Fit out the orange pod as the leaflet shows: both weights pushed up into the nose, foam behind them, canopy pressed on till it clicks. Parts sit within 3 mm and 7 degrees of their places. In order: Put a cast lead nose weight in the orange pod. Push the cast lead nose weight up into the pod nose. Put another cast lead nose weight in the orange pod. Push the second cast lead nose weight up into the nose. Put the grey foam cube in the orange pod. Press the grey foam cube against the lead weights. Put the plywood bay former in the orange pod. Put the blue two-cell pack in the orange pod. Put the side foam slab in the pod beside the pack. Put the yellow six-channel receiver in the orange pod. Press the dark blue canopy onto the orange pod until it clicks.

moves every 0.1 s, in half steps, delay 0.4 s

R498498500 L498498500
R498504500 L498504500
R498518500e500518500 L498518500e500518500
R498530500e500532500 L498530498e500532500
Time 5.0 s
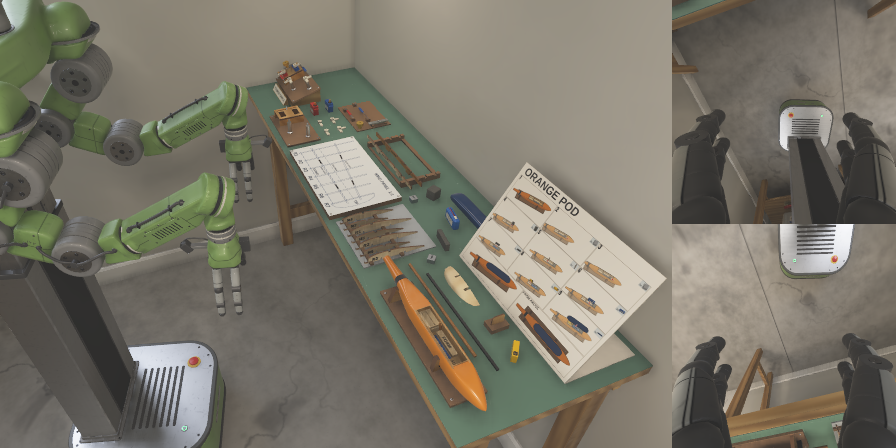C541 R436719454500600500492500600126t518426647i518574647m482574647r482426647e364684449 L429719552500600500508500400126t518574647i518426647m482426647r482574647e357683548

R498530500e500534500 L498530498e500534500
R498518500e500520500 L498518500e500520500
R498506498
L498498500
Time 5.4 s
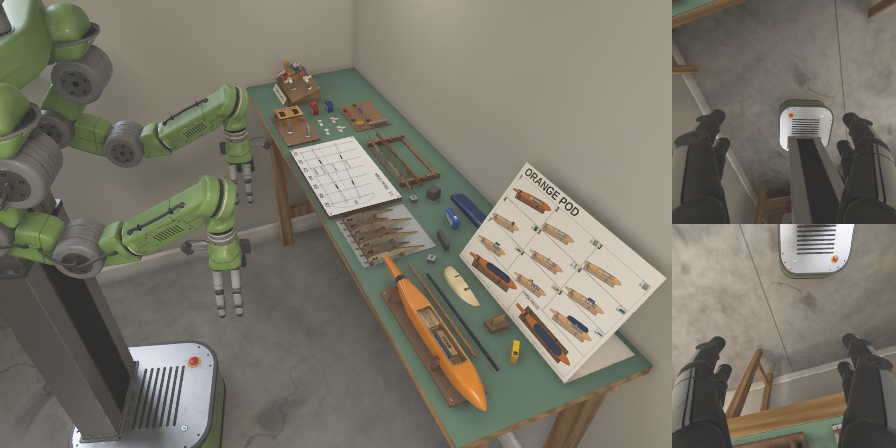C541 R435722454500600500492500600126t518426647i518574647m482574647r482426647e364685449 L429722552500600500508500400126t518574647i518426647m482426647r482574647e357684548

hold
hold
R501498496
R514496472500498500500t500506500i500494500m500494500r500506500
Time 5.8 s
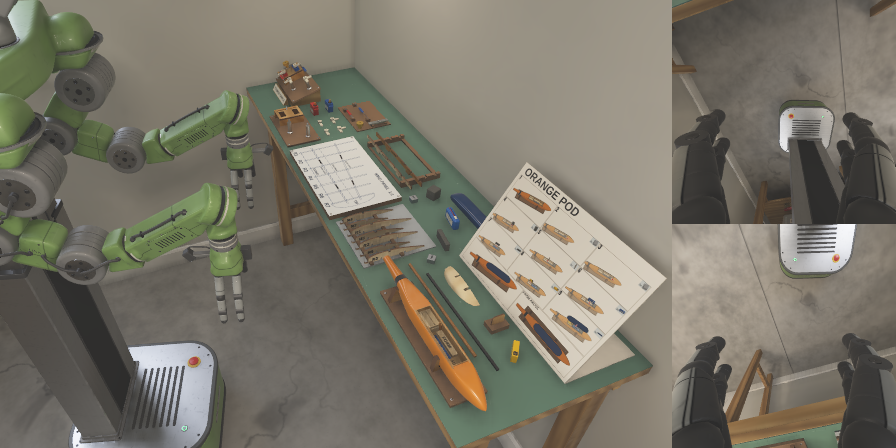C541 R436725454500600500492500600126t518426647i518574647m482574647r482426647e364690449 L429725552500600500508500400126t518574647i518426647m482426647r482574647e357689548

R528494443t500512500i500489500m500489500r500511500
R544492415500496500500t500511500i500489500m500489500r500511500
R553492395500494498500t500509499i500489499m500489499r500510499
R551490383500492498500t500506500i500489500m500489500r500511500
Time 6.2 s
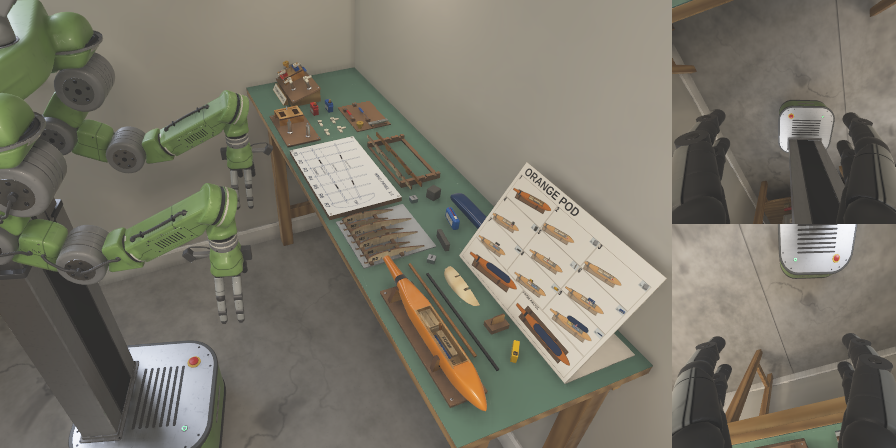C541 R436725453500600500492500600126t518426647i518573647m482573647r482427647e364690449 L429725552500600500508500400126t518574647i518426647m482426647r482574647e357689548

R544488378498492498500t500505500i500489500m500489500r500511500
R530486374498492498500t500505500i500488500m500488500r500512500
R519484372498492498500t500507500i500489500m500489500r500511500
R509484371498492498500t500508500i500489500m500489500r500511500
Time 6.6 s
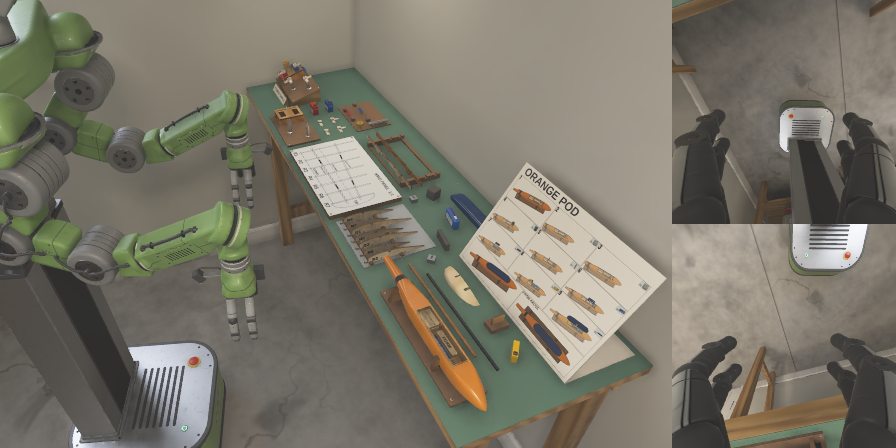C541 R446724434500600501488499599102t518440647i518558647m482558647r482441647e373687446 L429725552500600500508500400126t518574647i518426647m482426647r482574647e357689548

R505484370498492498500t500509500i500488500m500488500r500512500
R497484371498492498500t500509500i500488500m500488500r500512500 L498500500
R489484372498490498500t500509500i500488500m500488500r500512500
R468484377498490498500t500508500i500488500m500488500r500512500
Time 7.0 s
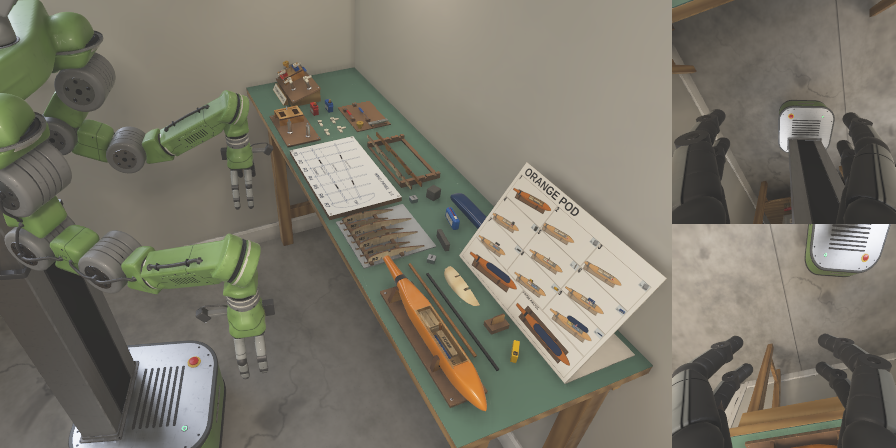C541 R452721408500600501483499598081t518448647i518545647m482545647r482455647e383683437 L429725552500600500508500400126t518574647i518426647m482426647r482574647e357689548

R449484388498490498500t500511500i500495500m500495500r500505500
R440486412498492498500t500512500i500495500m500495500r500505500
R446488435498494500500t500512500
R466492465t500508498i500484496m500484496r500516496
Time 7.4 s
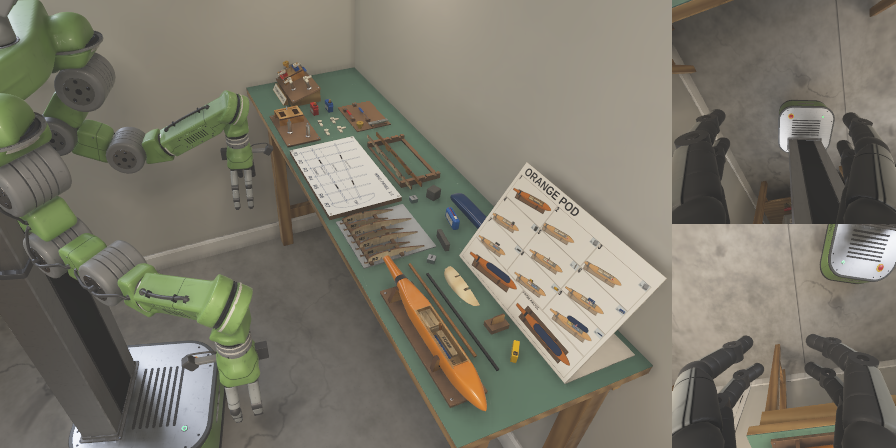C541 R451718381500600501476499597055t518459647i518531647m482531647r482469647e390678424 L429725551500600500508500400126t518574647i518426647m482426647r482574647e357689548

Rt500502500i500499500m500499500r500501500
Rt500501500
hold
hold
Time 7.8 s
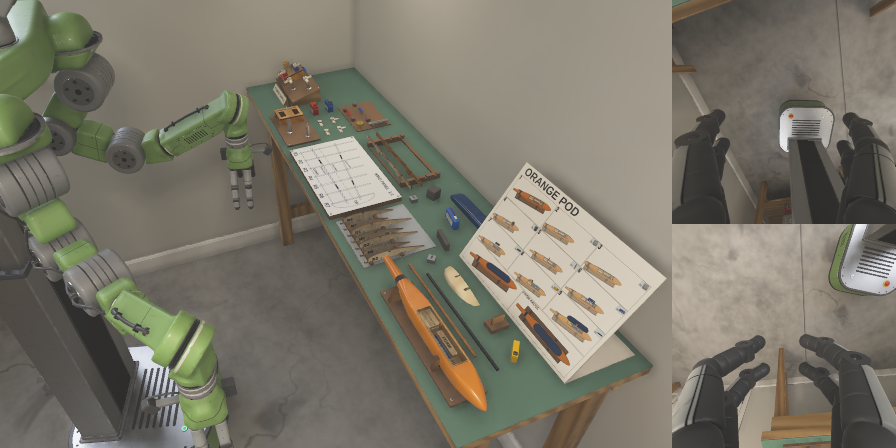C541 R440716364500600501471499596035t518473647i518524647m482524647r482475647e387675416 L429725551500600500508500400126t518574647i518426647m482426647r482574647e357689548

hold
R496496503
R494494503
hold
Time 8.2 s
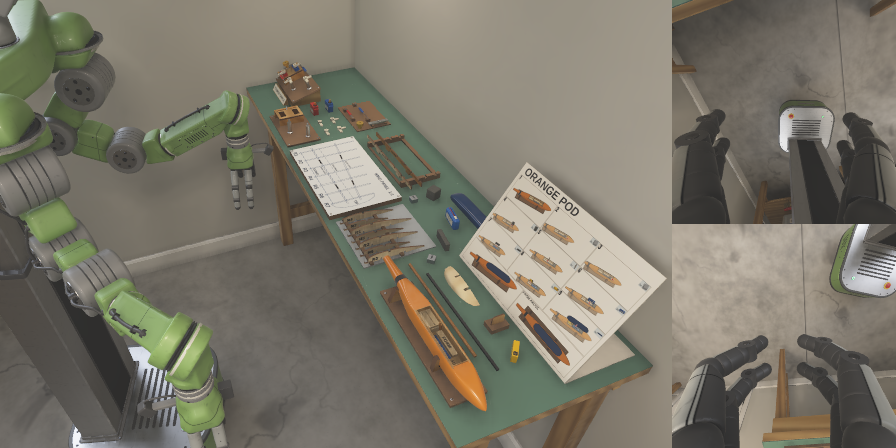C541 R440716363500600500471500596032t518475646i518523647m482523647r482476647e387674415 L429725551500600500508500400126t518574647i518426647m482426647r482574647e357689548

hold
hold
R498498502 B501501500
B506502500
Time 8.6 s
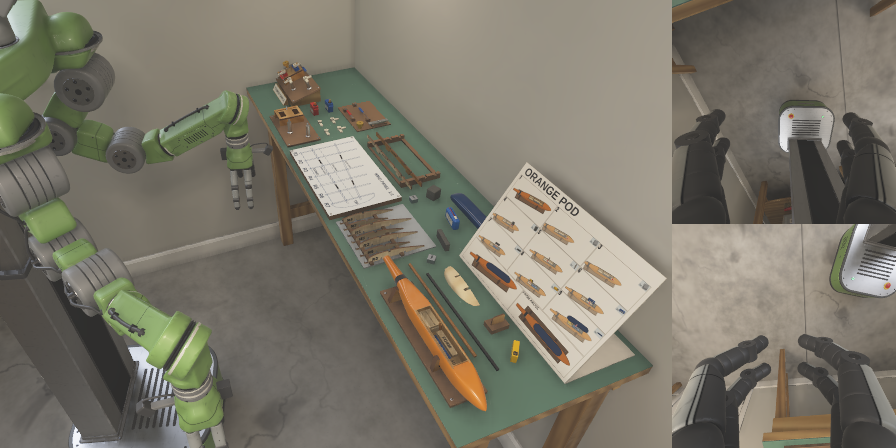C541 R439715363500600500471500596032t518475646i518524647m482524647r482476647e387674415 L429725551500600500508500400126t518574647i518426647m482426647r482574647e357689548

B513505501
B520508502
B526511502
B533513502
B539515502
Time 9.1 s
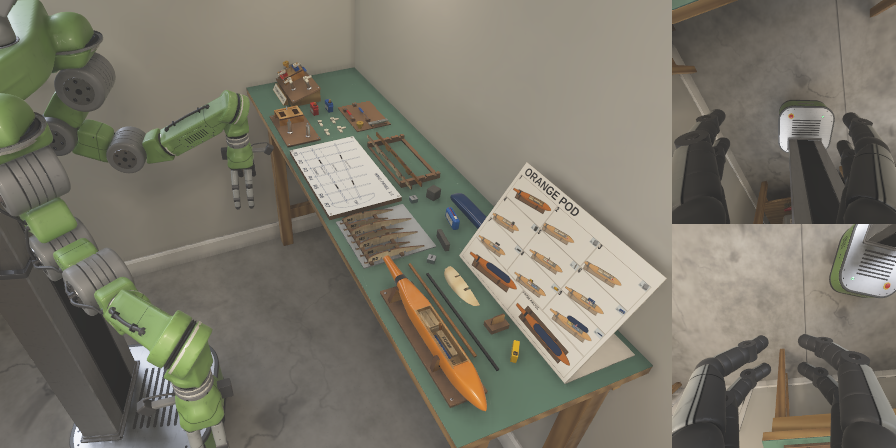C541 R440715364500600500471500596032t518475646i518524647m482524647r482476647e387674416 L430725552500600500508500400126t518574647i518426647m482426647r482574647e358689548

B544517503
B548519504
B552521504
B555523504
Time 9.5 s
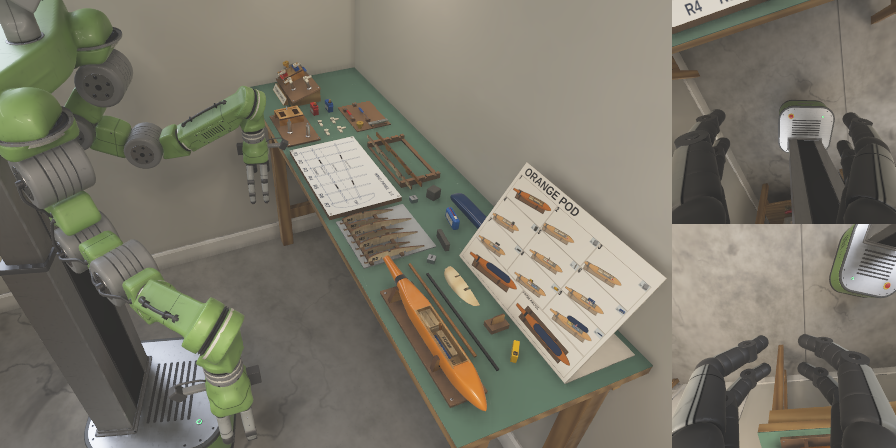C541 R453715371500600500471500596032t518475646i518524647m482524647r482476647e398674421 L441725558500600500509500400126t518574647i518426647m482426647r482574647e367689553

B558524504
B560524504
R498498502 B562525504
B562525504
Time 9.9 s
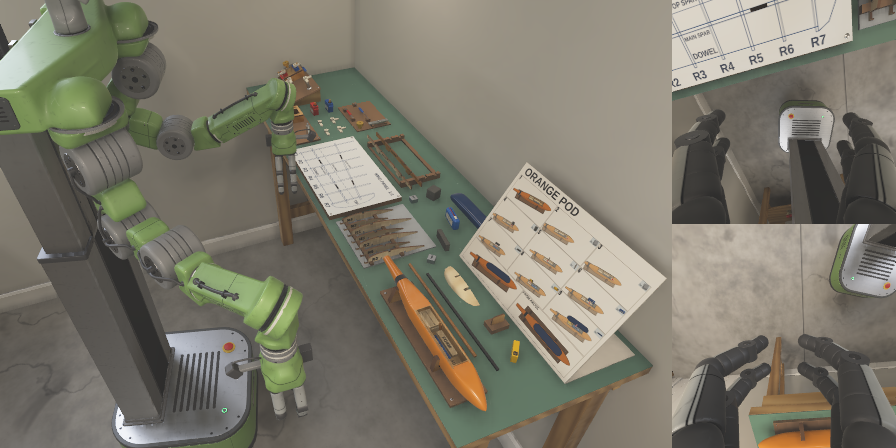C541 R474715381500600500470500595032t518475646i518524647m482524647r482476647e417674431 L461725569500600500510500400126t518574647i518426647m482426647r482574647e386689563

B562525504
B561524504
B558523505
B556522505
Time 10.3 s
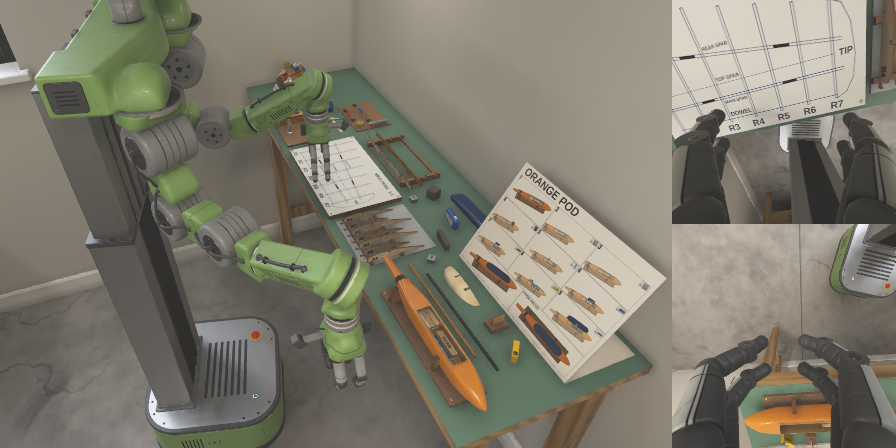C541 R500716396500600500468500595032t518475646i518524647m482524647r482476647e442674444 L484725583500600500511500401126t518574647i518426647m482426647r482574647e409689576

B553521504
B549520503
B544518503
B538515503
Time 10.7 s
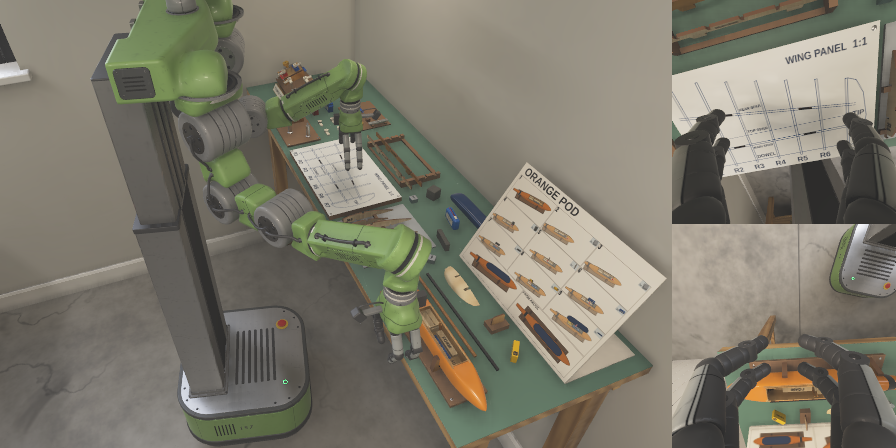C541 R525716410500600500467500594032t518475646i518524647m482524647r482476647e467674458 L507725597500600500512500401126t518574647i518426647m482426647r482574647e432689589

B533513502
B527511501
B520508501
B513505501
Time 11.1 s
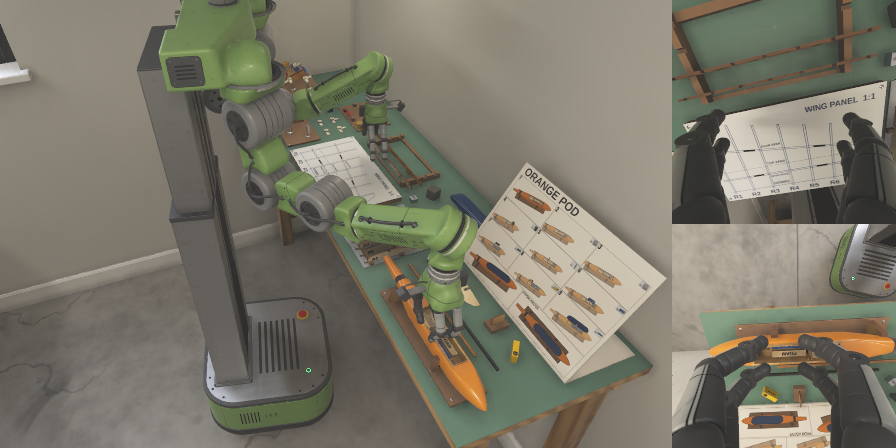C541 R546716421500600500466500594032t518475646i518524647m482524647r482476647e488674469 L526725609500600500513500401126t518574647i518426647m482426647r482574647e451689600

B507503501
hold
hold
hold
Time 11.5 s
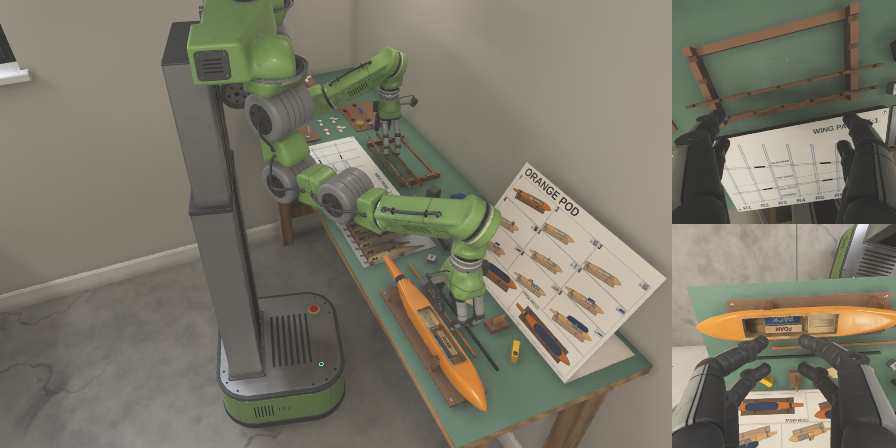C541 R556716427500600500466500594032t518475646i518524647m482524647r482476647e499674475 L535725614500600500513500401126t518574647i518426647m482426647r482574647e462689606

hold
hold
hold
hold
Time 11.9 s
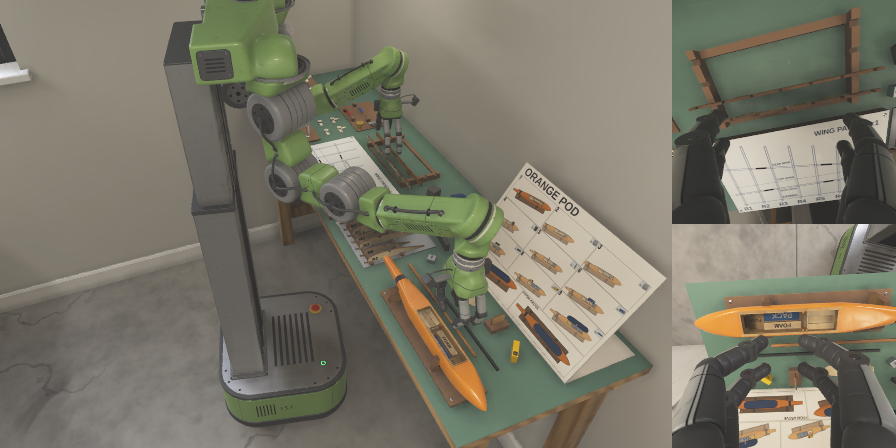C541 R556715428500600500466500594032t518475646i518524647m482524647r482476647e501674477 L536725615500600500514500401126t518574647i518426647m482426647r482574647e464689607

hold
R502502512498524500500i500499500m500499500r500502500
R508510525494550501500t500502500i500496499m500496499r500504499
R514516540490574501500t500508498i500488496m500488496r500512496e502524528
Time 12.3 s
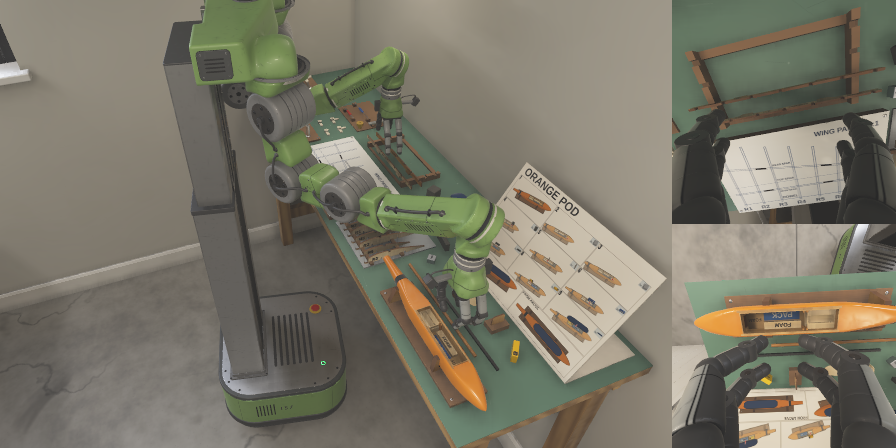C541 R557716428500600500466500594032t518475646i518524647m482524647r482476647e501674476 L536725615500600500514500401126t518574647i518426647m482426647r482574647e464689607

R514518553488590500500t500501500i500497499m500497499r500503499e499520535
R510518569488596498500t500499501i500503501m500503501r500497501e490524544
R503520585488598498500e483528551
R498520595487598496500e482530553 Le502498500
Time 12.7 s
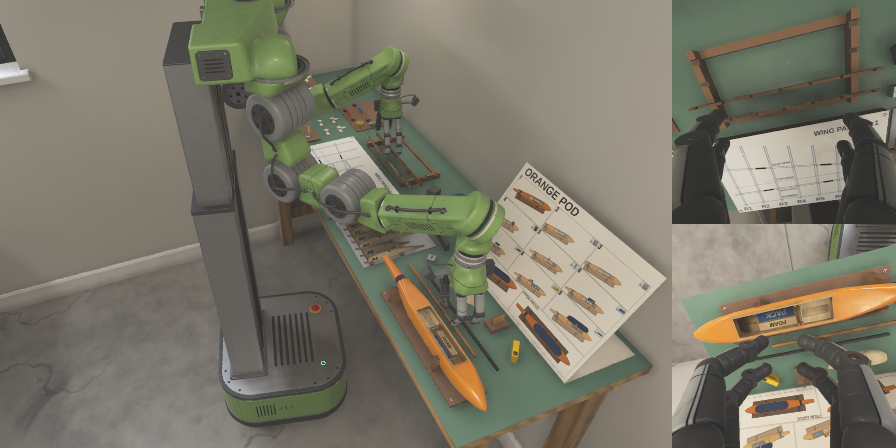C541 R558717431499600497488502599029t518477646i518522646m482522646r482478646e501677478 L536725615500600500514500401126t518574647i518426647m482426647r482574647e464689607

R497520600485598494500e478526554
R495522604485598492500e477528552 Le500498500
R494522608484598490500e477522548
R493522612486598486500e477518546
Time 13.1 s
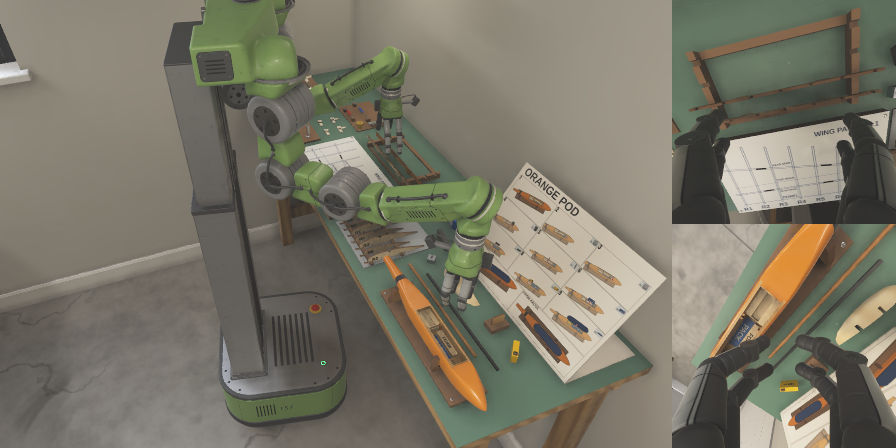C541 R560721446496599490554511583028t518477647i518521646m482521646r482478646e499682487 L536725615500600500514500401126t518574647i518426647m482426647r482574647e464689607

R491522617484596486500e476516542
R487522619484588486500e480512539
R485526616486578486500e481510535
R482534594492552489500e480514525
